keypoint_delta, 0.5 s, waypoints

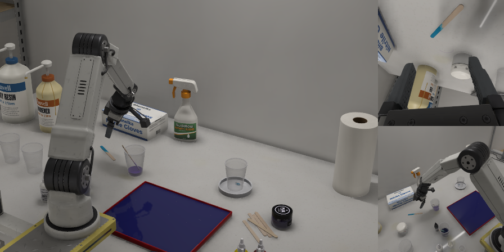R -239 915 1814, -28 89 37, -32 27 -91, 68. Camera 1035, 0 45 89, 100 -1 0

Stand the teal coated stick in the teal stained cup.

R486562501549515485457469550
